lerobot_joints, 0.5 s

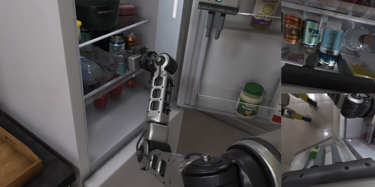R joints 139 5 -119 53 -39 104 -88, 468 -57 245, 0 1 -100, 77 64 0, 18. L joints 50 -2 -24 85 -37 -74 41, 674 174 111, 89 42 -19, -42 91 2, 50. Torso joints 399. Camera -142 452 521, 76 -34 -56, -38 -92 5
{"right_j1.pos": 138.6, "right_j2.pos": 5.3, "right_j3.pos": -118.8, "right_j4.pos": 53.4, "right_j5.pos": -38.7, "right_j6.pos": 103.8, "right_j7.pos": -87.7, "right_grip.pos": 16, "left_j1.pos": 50.2, "left_j2.pos": -1.9, "left_j3.pos": -23.9, "left_j4.pos": 85.0, "left_j5.pos": -37.1, "left_j6.pos": -73.8, "left_j7.pos": 40.9, "left_grip.pos": 45, "t1.pos": 399.2}

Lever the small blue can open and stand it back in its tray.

{"right_j1.pos": 138.6, "right_j2.pos": 5.2, "right_j3.pos": -118.8, "right_j4.pos": 53.3, "right_j5.pos": -38.7, "right_j6.pos": 103.8, "right_j7.pos": -87.7, "right_grip.pos": 16, "left_j1.pos": 59.9, "left_j2.pos": -0.7, "left_j3.pos": -20.6, "left_j4.pos": 61.5, "left_j5.pos": -35.7, "left_j6.pos": -59.1, "left_j7.pos": 46.7, "left_grip.pos": 43, "t1.pos": 399.2}
